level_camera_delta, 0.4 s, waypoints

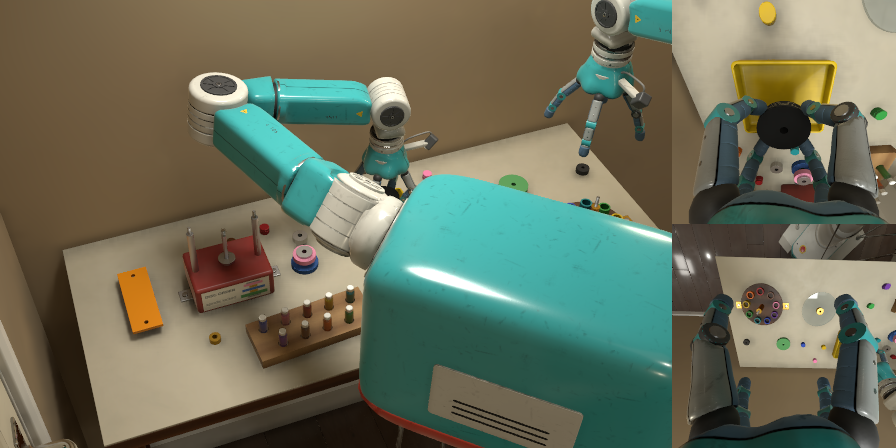R 413 925 1144, 0 100 0, -92 0 40, 126, tips 0 -73 123, 72 0 123, 0 72 123, -72 0 123. L 85 1155 1214, 0 100 -1, 91 -1 -42, 53, tips 0 33 123, 33 0 123, 0 -34 123, -33 0 123. Base. Camera 1230, 0 71 70, 100 0 0

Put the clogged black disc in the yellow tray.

R500500500 L504517501500500500485t500491498i487500496m500513497r513500497 B500500500
